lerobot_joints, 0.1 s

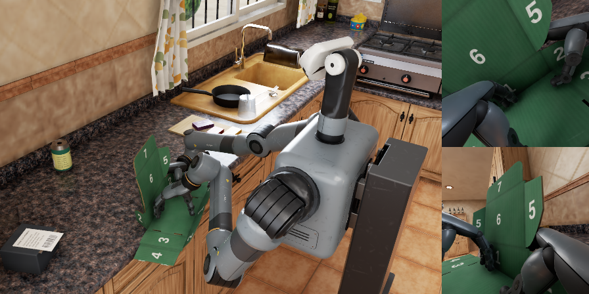R joints 52 15 12 21 89 -92 -60, 607 -102 930, -38 77 -51, 62 63 47, 56, tips 19 11 121, 27 83 124, 6 83 125, -16 83 121. L joints 23 0 -49 91 -16 -97 75, 518 -37 924, -4 -2 -100, -92 -38 5, 91, tips 17 6 123, 28 -99 125, 6 -103 125, -17 -99 121. Torso joints 747. Base. Camera -201 928 1866, 43 -75 -50, -85 -52 4
{"right_j1.pos": 51.8, "right_j2.pos": 15.4, "right_j3.pos": 11.7, "right_j4.pos": 21.1, "right_j5.pos": 88.9, "right_j6.pos": -91.6, "right_j7.pos": -59.7, "right_grip.pos": 58, "right_thumb_x.pos": 18.8, "right_thumb_y.pos": 10.6, "right_thumb_z.pos": 120.6, "right_index_x.pos": 26.9, "right_index_y.pos": 83.1, "right_index_z.pos": 124.4, "right_middle_x.pos": 5.6, "right_middle_y.pos": 83.2, "right_middle_z.pos": 124.6, "right_ring_x.pos": -15.8, "right_ring_y.pos": 83.3, "right_ring_z.pos": 120.8, "left_j1.pos": 23.4, "left_j2.pos": 0.2, "left_j3.pos": -49.0, "left_j4.pos": 91.2, "left_j5.pos": -15.6, "left_j6.pos": -96.9, "left_j7.pos": 74.8, "left_grip.pos": 94, "left_thumb_x.pos": 16.9, "left_thumb_y.pos": 6.0, "left_thumb_z.pos": 123.4, "left_index_x.pos": 28.3, "left_index_y.pos": -98.7, "left_index_z.pos": 124.9, "left_middle_x.pos": 5.6, "left_middle_y.pos": -103.3, "left_middle_z.pos": 125.1, "left_ring_x.pos": -17.3, "left_ring_y.pos": -99.1, "left_ring_z.pos": 120.8, "t1.pos": 746.7, "forward.pos": 0.0, "left.pos": 0.0, "turn_left.pos": 0.0}

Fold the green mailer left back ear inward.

{"right_j1.pos": 43.5, "right_j2.pos": 14.0, "right_j3.pos": 11.3, "right_j4.pos": 34.4, "right_j5.pos": 89.6, "right_j6.pos": -89.2, "right_j7.pos": -54.5, "right_grip.pos": 70, "right_thumb_x.pos": 6.9, "right_thumb_y.pos": -0.4, "right_thumb_z.pos": 119.1, "right_index_x.pos": 27.2, "right_index_y.pos": 83.4, "right_index_z.pos": 124.5, "right_middle_x.pos": 5.6, "right_middle_y.pos": 83.0, "right_middle_z.pos": 124.6, "right_ring_x.pos": -15.5, "right_ring_y.pos": 83.5, "right_ring_z.pos": 120.8, "left_j1.pos": 25.6, "left_j2.pos": 3.3, "left_j3.pos": -49.5, "left_j4.pos": 91.4, "left_j5.pos": -10.9, "left_j6.pos": -94.8, "left_j7.pos": 73.6, "left_grip.pos": 96, "left_thumb_x.pos": 16.9, "left_thumb_y.pos": 6.1, "left_thumb_z.pos": 123.4, "left_index_x.pos": 28.7, "left_index_y.pos": -98.4, "left_index_z.pos": 124.9, "left_middle_x.pos": 5.6, "left_middle_y.pos": -104.0, "left_middle_z.pos": 124.1, "left_ring_x.pos": -17.3, "left_ring_y.pos": -98.5, "left_ring_z.pos": 121.0, "t1.pos": 746.7, "forward.pos": -0.1, "left.pos": 0.0, "turn_left.pos": 0.0}
